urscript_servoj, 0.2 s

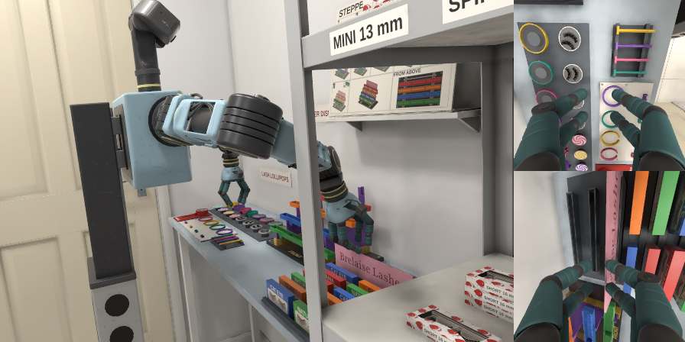R joints 64 86 -88 123 -122 55 47, 436 -346 119, 38 0 -93, -93 0 -38, 16, tips 19 -16 131, 19 16 131, -19 16 131, -19 -16 131. L joints 76 78 -94 125 -104 76 -131, 368 294 127, 1 0 -100, -100 -1 -1, 32, tips 19 24 131, 19 -24 132, -19 -25 132, -19 24 131. Torso joints 783. Base. Camera -145 -1118 451, 39 91 -14, 91 -41 -9
servoj([1.1125, 1.5050, -1.5274, 2.1525, -2.1301, 0.9560, 0.8223]) # right
rq_move(219) # right
set_thumb([0.019, -0.016, 0.131]) # right
set_index([0.019, 0.016, 0.131]) # right
set_middle([-0.019, 0.016, 0.131]) # right
set_ring([-0.019, -0.016, 0.131]) # right
servoj([1.3185, 1.3634, -1.6482, 2.1904, -1.8128, 1.3333, -2.2780]) # left
rq_move(182) # left
set_thumb([0.019, 0.024, 0.131]) # left
set_index([0.019, -0.024, 0.132]) # left
set_middle([-0.019, -0.025, 0.132]) # left
set_ring([-0.019, 0.024, 0.131]) # left
set_torso([0.783])
set_base([0.000, 0.000, 0.0000])

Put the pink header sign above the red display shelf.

servoj([1.1015, 1.5028, -1.5359, 2.1513, -2.1477, 0.9431, 0.8333]) # right
rq_move(218) # right
set_middle([-0.019, 0.017, 0.131]) # right
set_ring([-0.019, -0.017, 0.131]) # right
rq_move(183) # left
set_middle([-0.019, -0.024, 0.132]) # left
set_base([0.000, 0.000, 0.0001])
